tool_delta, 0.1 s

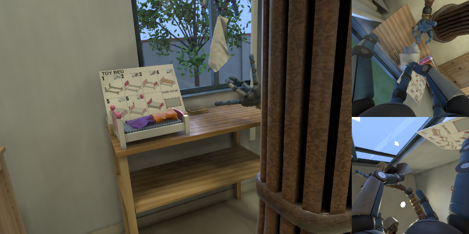R 257 152 1185, -72 -61 32, -44 6 -89, 50, tips 0 -35 179, 146 0 158, 0 35 179, -146 0 157. L 239 -173 1281, 0 100 0, 57 0 -82, 0, tips 0 12 182, 115 0 177, -1 -7 182, -115 0 177. Base. Camera 1144, -2 26 97, 100 8 0

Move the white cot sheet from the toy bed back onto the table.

R501500504500498502501t500500500i500500500m500501500r499500500 L500500500500500500500t500482490i500500500m501522489r499500500 B500500500
